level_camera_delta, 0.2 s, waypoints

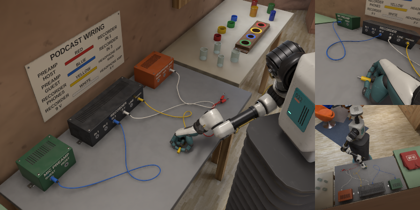R 95 1110 906, -20 90 -39, -89 0 46, 0, tips 18 35 106, 19 56 108, 6 43 68, -10 40 60, -21 39 54. Base. Camera 1106, 0 67 74, 100 0 0

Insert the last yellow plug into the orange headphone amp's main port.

R500485500500501500499t500503499i500496499m500500496r500501497l500501497 B500499500
